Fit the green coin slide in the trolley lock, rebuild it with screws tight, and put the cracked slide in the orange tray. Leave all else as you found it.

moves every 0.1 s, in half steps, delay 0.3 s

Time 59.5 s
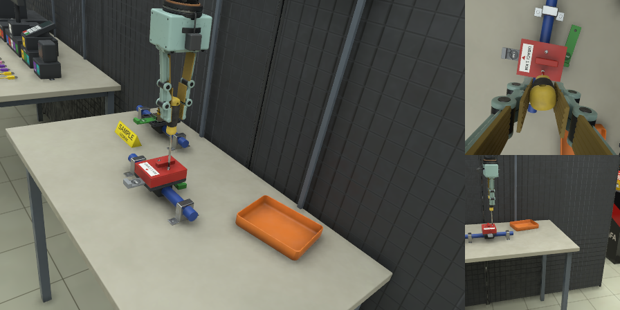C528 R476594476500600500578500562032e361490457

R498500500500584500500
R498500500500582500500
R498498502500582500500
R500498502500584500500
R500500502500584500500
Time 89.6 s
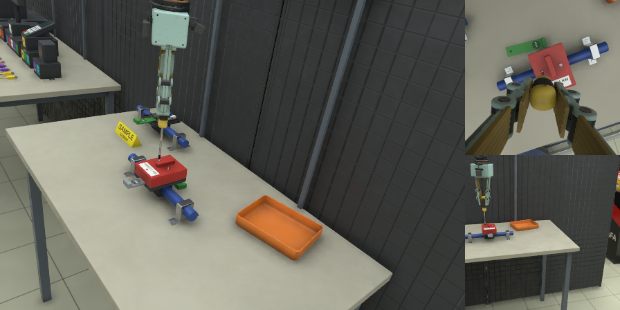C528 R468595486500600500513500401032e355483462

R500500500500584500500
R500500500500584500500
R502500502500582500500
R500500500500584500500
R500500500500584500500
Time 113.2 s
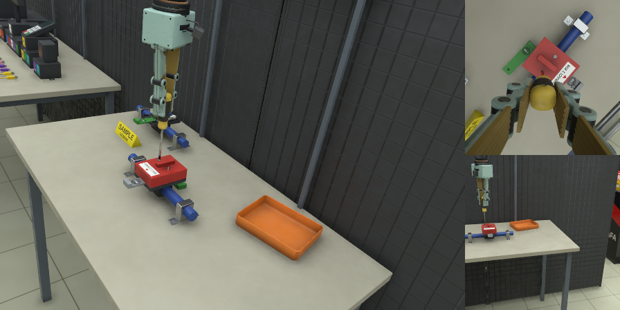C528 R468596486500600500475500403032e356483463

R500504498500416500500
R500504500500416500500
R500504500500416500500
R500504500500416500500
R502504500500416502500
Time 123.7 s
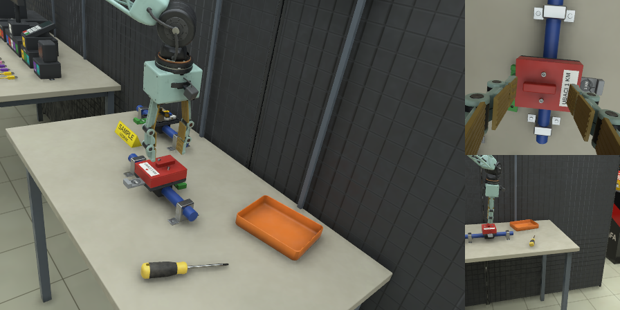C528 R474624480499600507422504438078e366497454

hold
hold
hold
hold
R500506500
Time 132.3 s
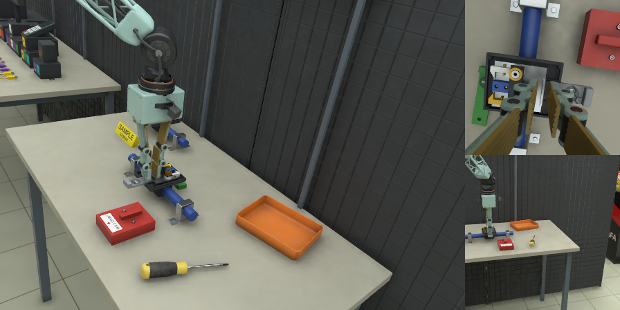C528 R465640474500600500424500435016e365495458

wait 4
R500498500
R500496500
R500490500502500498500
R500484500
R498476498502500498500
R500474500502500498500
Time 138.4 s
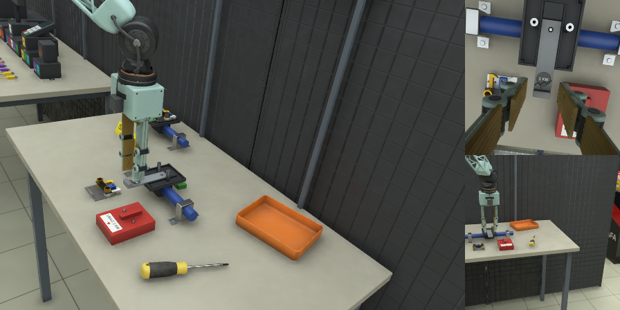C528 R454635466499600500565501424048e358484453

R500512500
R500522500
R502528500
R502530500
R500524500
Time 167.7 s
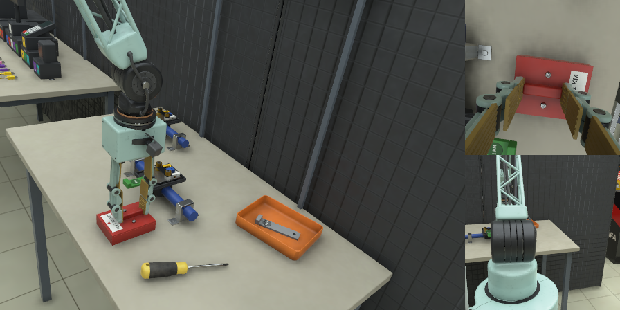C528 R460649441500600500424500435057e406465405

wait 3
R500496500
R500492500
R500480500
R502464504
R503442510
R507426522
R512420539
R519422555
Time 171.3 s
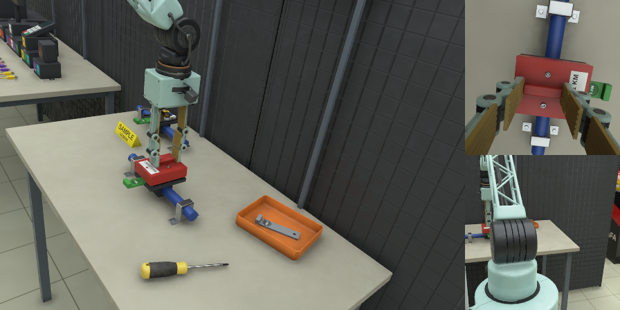C528 R473632482500600500424500435057e403474421

hold
R500502500500498500517
hold
hold
hold
hold
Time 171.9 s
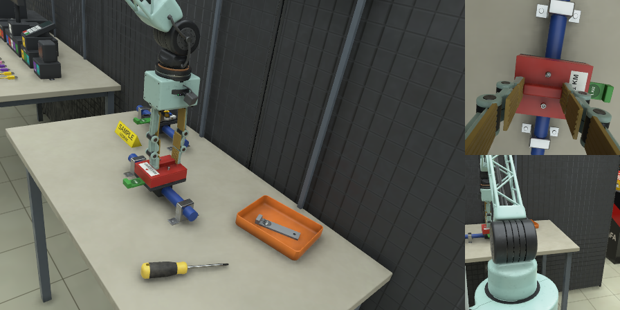C528 R473633482500600500425500434057e403475422

hold
R500496500
R500492500
R500482498
R500472498
R500462496
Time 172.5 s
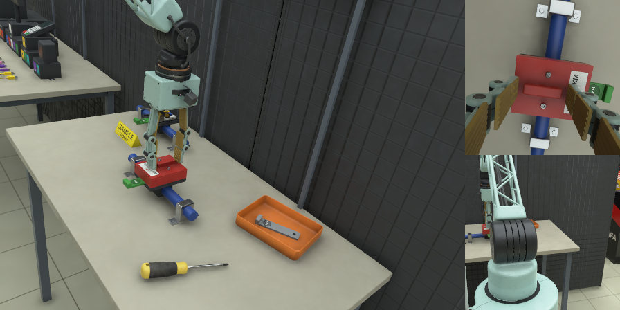C528 R473633482500600500425500434074e403475422

R500458494
R500464492
R500472492
R500484496
R500494498
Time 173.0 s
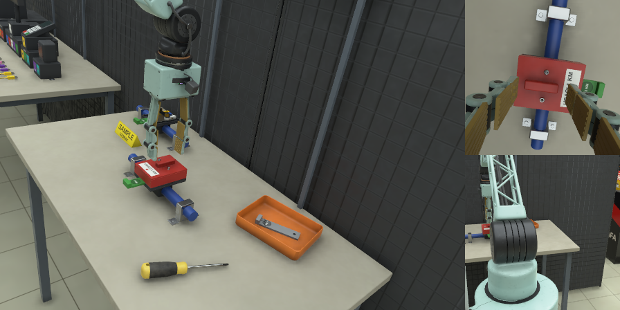C528 R473624481500600500425500434074e401470419

hold
hold
B501503498
B503509492
B507518482
B511528472
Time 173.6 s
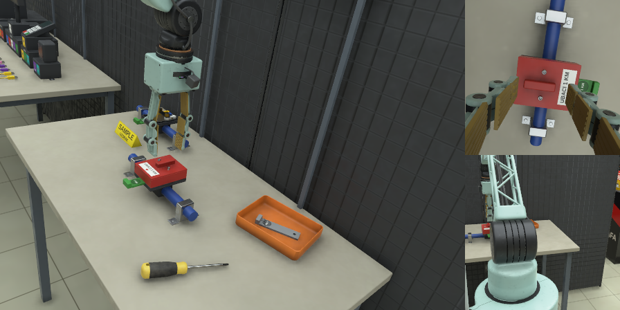C528 R473621480500600500425500434074e400468418

B514538464
B515547457
B516554450
B516560445
B514563443
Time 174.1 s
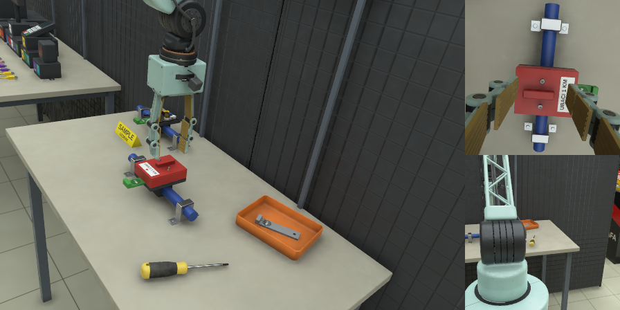C528 R476621476500600500420500440074e398468419

B511565442
B509565442
B506563444
B503559448
B501552453
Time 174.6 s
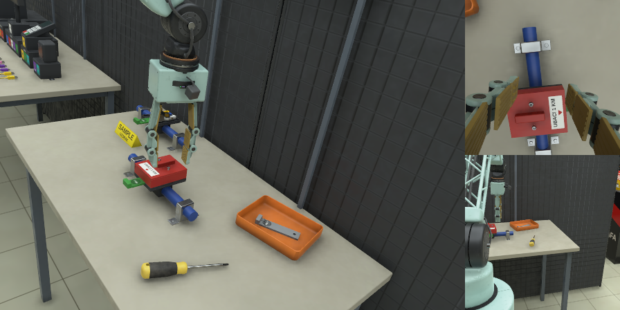C528 R478621463500600501410500457074e391468422

B499544460
B498535468
B498525477
B498515487
hold
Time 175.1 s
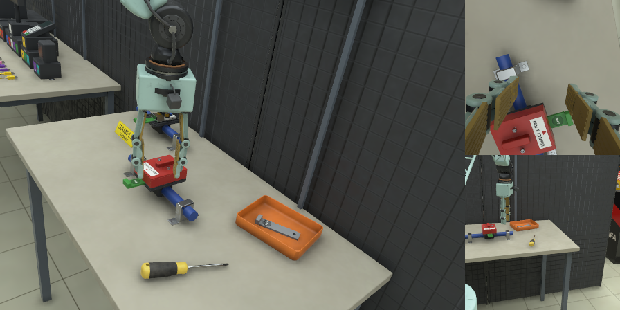C528 R473621447500600501404500474074e380468422

hold
hold
hold
hold
hold
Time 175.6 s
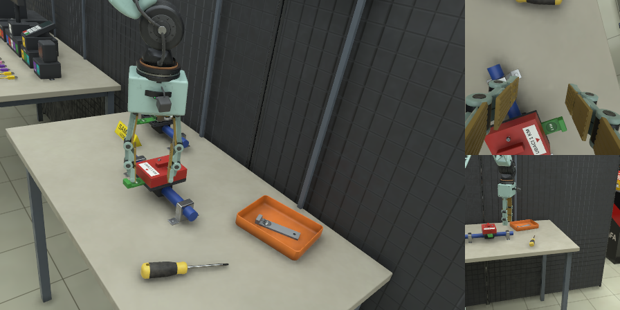C528 R471621442500600500402500478074e376468422

R500502496504502502500
R500504492510506505500
R503506484522512507500
R503508478531516510500
R504510468541522512500
R506512466549526513482
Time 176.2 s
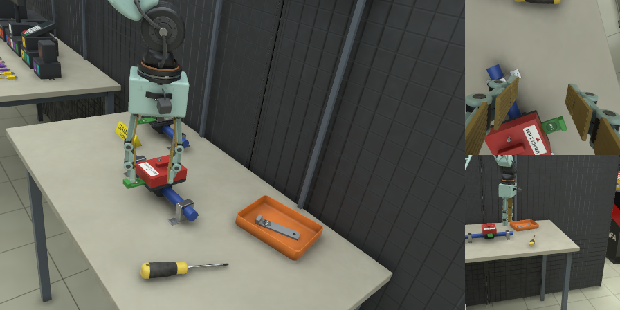C528 R471622442499600503402499480074e377469421

R508512464555528511500
R508512464556528509500
R508512464556530505500
R506512464558532503500
R508514462556534501500
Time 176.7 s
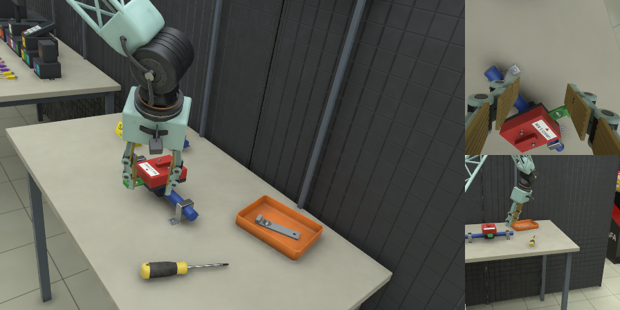C528 R472624435493592537400493498065e384474401

R508514462554538499500
R508512464550540495500
R506512462549542493500
R508514462543544493500
R508516462537546492500
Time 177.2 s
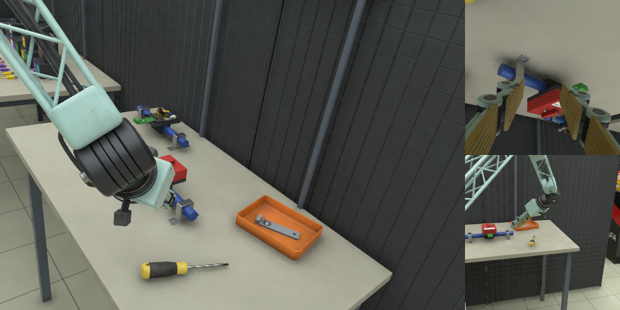C528 R474628426507566575403485521056e390485375

R508516464531546490500
R508518464523546489500
R506518464517546489500
R506516464509548488500
R506520464501546490500
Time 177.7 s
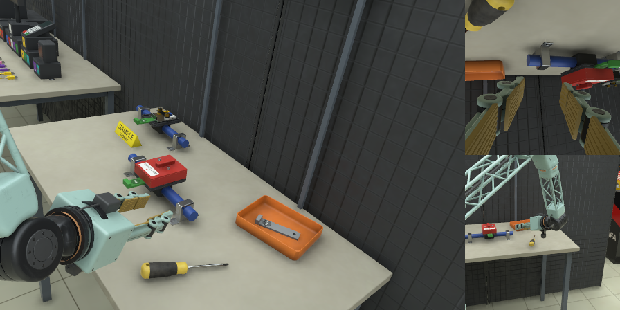C528 R476631417542535583417479551056e393494359

R508522468495544490500
R508524470488544491500
R506526472483542491500
R503522476480536493500
R505520482482532493500
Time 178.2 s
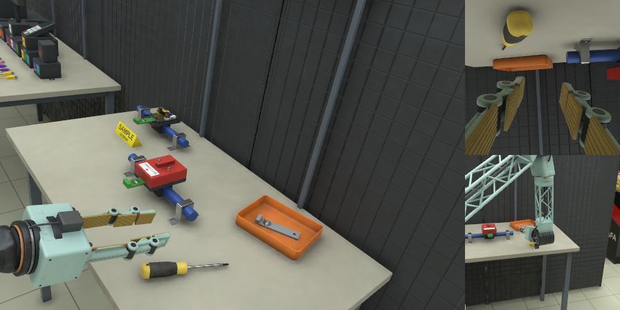C528 R478636407575525561442482579056e396499360

R505514490486522495500
R502512496490514497500
R502504498494508498500
R500502502
hold
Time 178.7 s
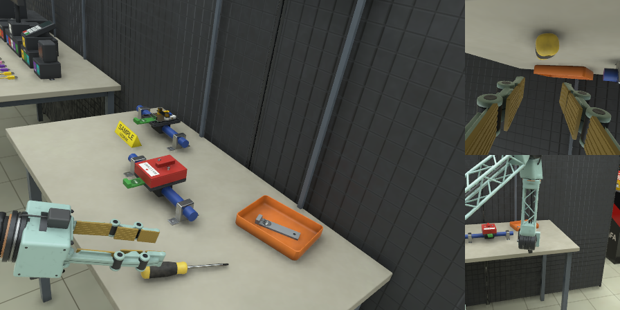C528 R479642401591526533466498594056e400502373

hold
hold
hold
R502500502
hold
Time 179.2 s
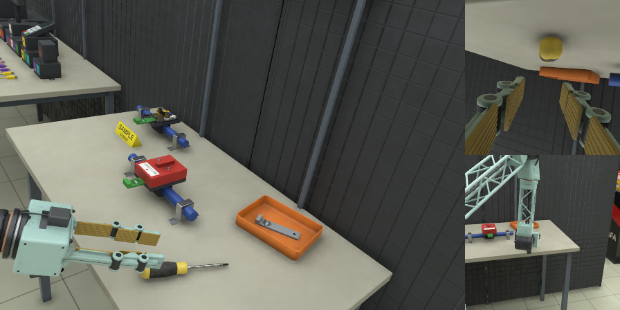C528 R479643400592526529469501595056e401503376

R502500502
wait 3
R504510500
R508524502
R516544507500498500500
R519554509
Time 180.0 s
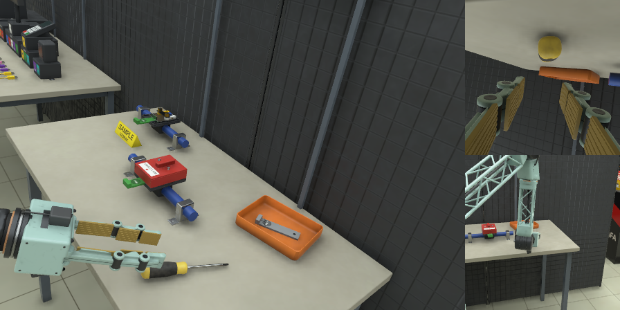C528 R479643401592526529469501595056e401503376

R518554507500498500500
R512544505
R504528502
R500518502
hold
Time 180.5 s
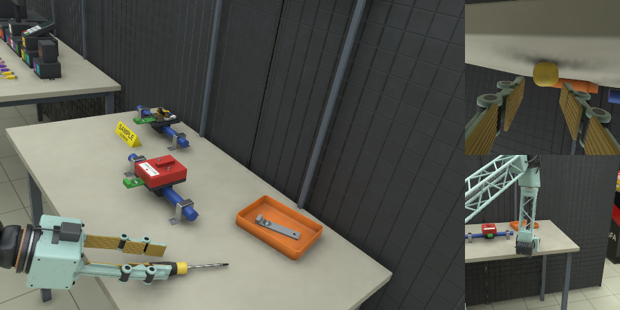C528 R483653402592526531468501595056e406513376

hold
R502498500500500500460
R500500498500500500460
R500500500500500500460
R500500500500500500460
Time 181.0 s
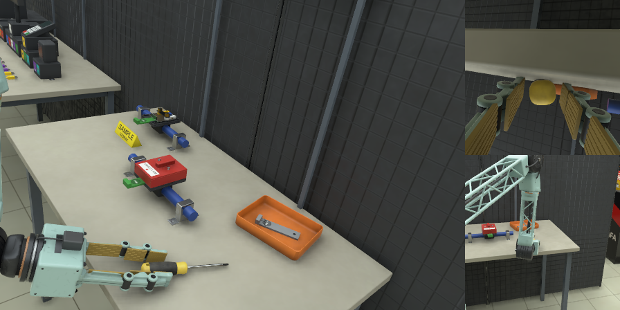C528 R483658403592526531468501595056e408518376

R500500500500500500460
R500500500500500500490
R500500500500500500490
R500500500500500502490
hold
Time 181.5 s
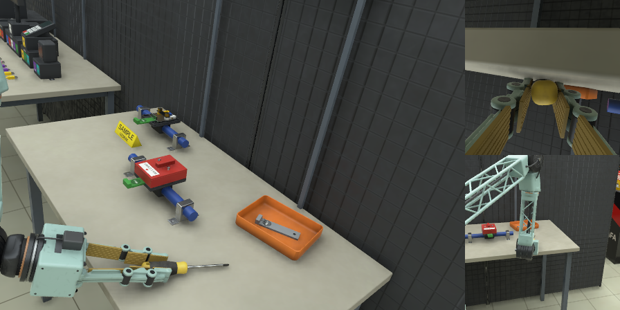C528 R483657403592526531468501595032e408518376

R500500500500500500500
hold
hold
hold
R502496500
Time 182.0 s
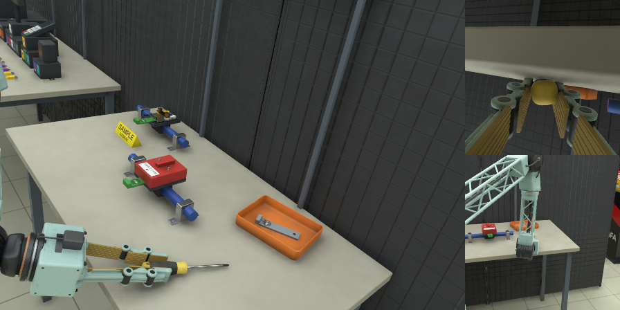C528 R483657403591526531468501595032e408517376

R500490498498498500500
R500480494490490495500
R499472490482480493500
R501468486473466486500
R503466484465456478500
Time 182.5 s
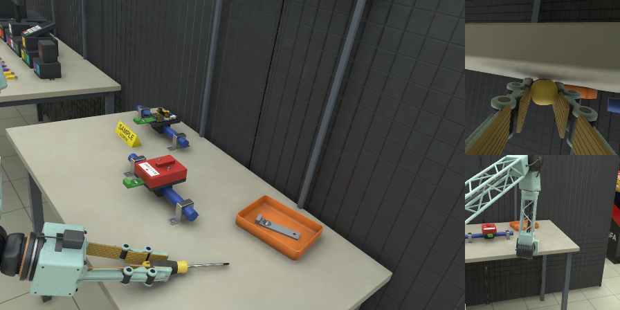C528 R483656403591526531467502594032e407517376

R505470484460448468500
R507472486458444459500
R511474491459444453500
R516474495459446451500
R520470499459450451500
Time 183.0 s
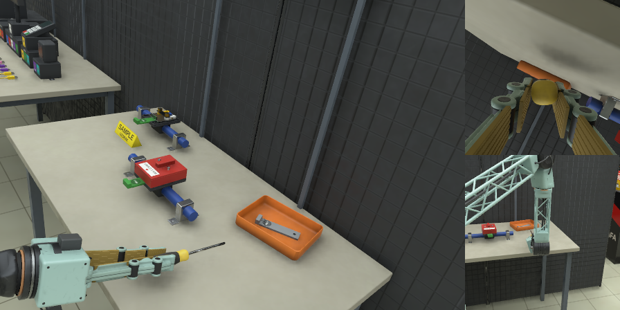C528 R484648400582522554442537573032e402512360

R522466501459452451500
R524462507457454449500
R527458514457454449500
R527452522459456449500
R525448525461456450500
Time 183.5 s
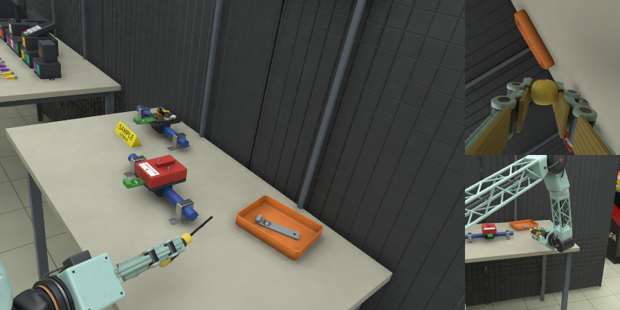C528 R489640399557517580446581521032e400516347

R524444533461456450500
R522440537461456450500
R517438545461454450500
R515438551461454452500
R511438559461452454500
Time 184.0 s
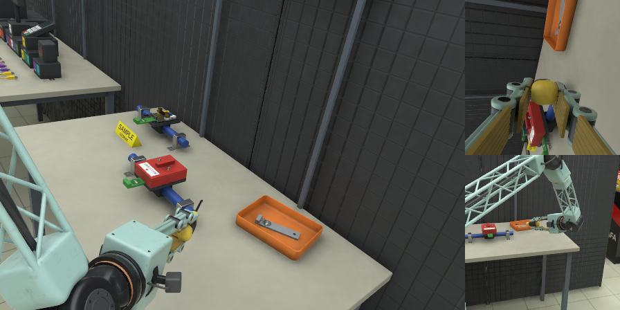C528 R496627406530529591490596472032e399512351

R506436564463450454500
R504436570465448454500
R498440574465446456500
R493444580464446458500
R487446585464444460500
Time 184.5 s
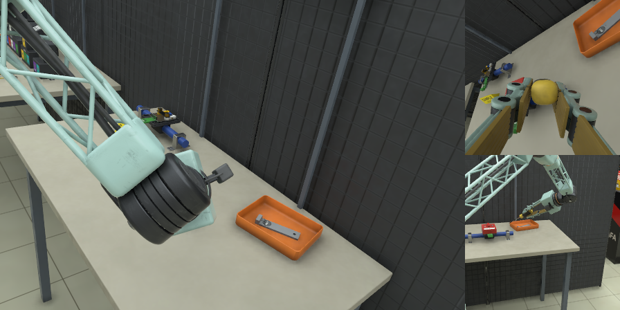C528 R498611420507553584547573450032e398500367

R483450589466442462500
R477454591466440464500
R470460592466438466500
R468462596468436468500
R464472596468434470500
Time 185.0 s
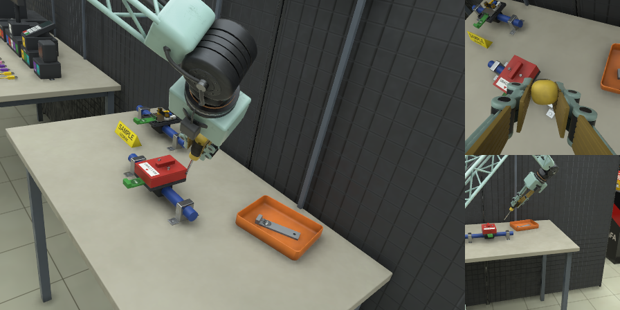C528 R495597442493577563590533471032e393487390

R460480594467434474500
R461488586471440476500
R468494572475448480500
R477500549483462487500
R486502529490478493500
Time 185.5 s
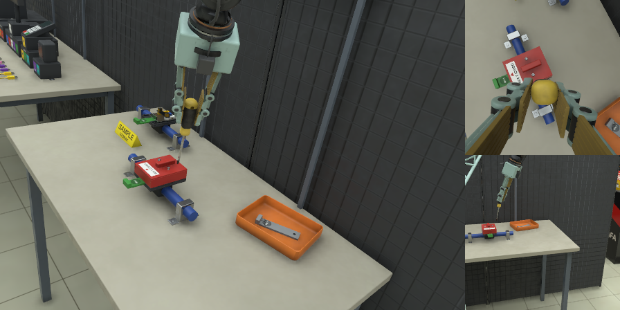C528 R486589466489594532597504523032e385477417

R493500512498490498500
hold
hold
R500500500500500502500
hold
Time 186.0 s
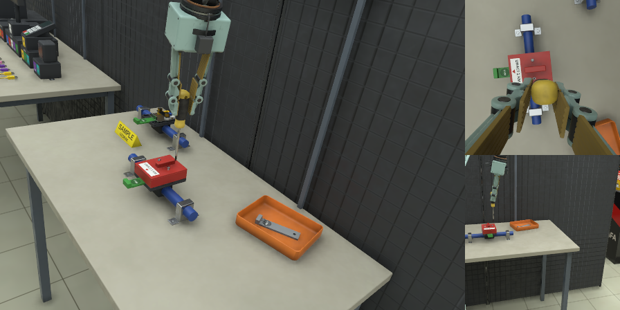C528 R482589475491598518589499546032e379474430

hold
hold
R500500500500498498500
R496502500
R490504499
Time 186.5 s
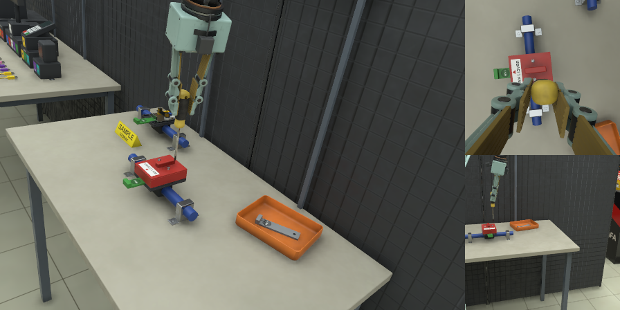C528 R482589475491598518589500546032e380475431

R484510497
R480516497
R482518499
R492518500
R498512500498500502500
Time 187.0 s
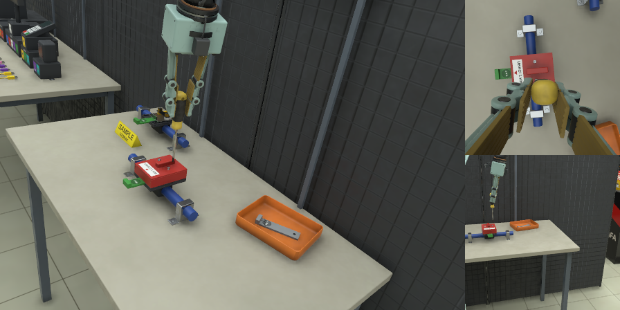C528 R480591475491598518588499547032e378473430

hold
hold
hold
hold
hold
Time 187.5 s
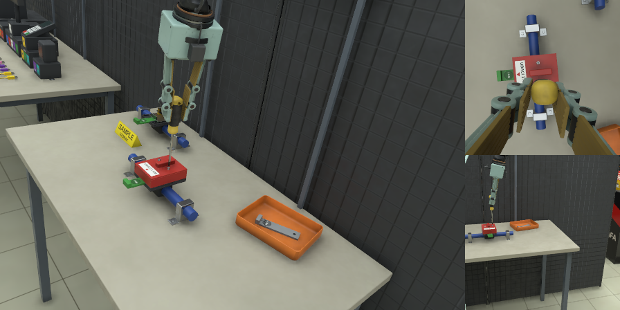C528 R478594475491598517588500547032e378472431

hold
R498500498
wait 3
R500502500
R500504502
R500508502
R500510502
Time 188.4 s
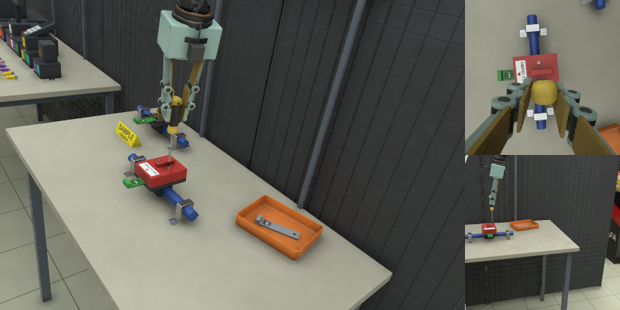C528 R478594475491598517588500547032e378472431

R500510500
R500508500
hold
hold
R500508500496500500500
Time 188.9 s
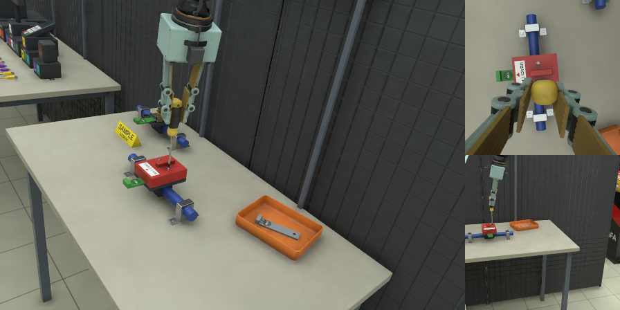C528 R478596475491598518588500547032e378472431

R500506500494500496500
R500506500488500493500
R500506500483500491500
R502506502479500491500
R500506504481500489500
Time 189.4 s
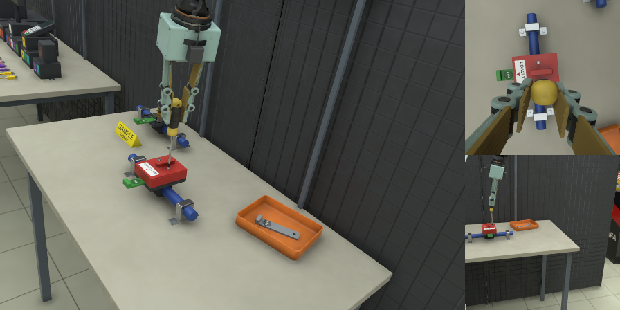C528 R477595475492598516588500547032e378472431

R500506502485500489500
R502506500488500491500
hold
hold
R502506500
